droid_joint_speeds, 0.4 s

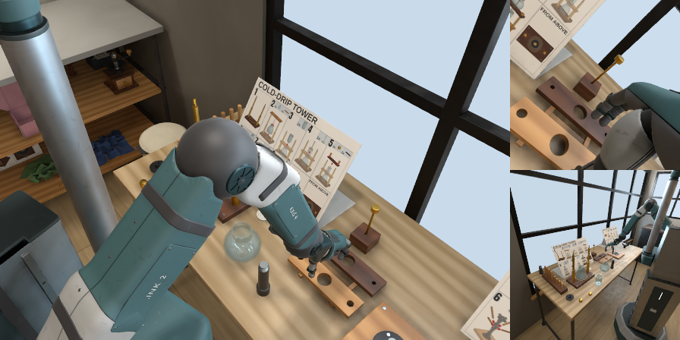R joints -74 42 114 -13 0, 194 529 127, -1 -1 -100, 28 96 -1, 72, tips 15 3 124, 21 91 126, 4 91 125. Torso joints 677. Base. Camera 380 -38 993, -40 59 -70, 82 57 0

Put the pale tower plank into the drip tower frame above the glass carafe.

[-0.02, 0.30, -0.26, -0.06, -0.01, 0.24, 0.000, 0.000, 0.000, 0.000, 0.000, 0.000, 0.000, 0.000, 0.000, 0.000, 0.000, 0.000, 0.000]
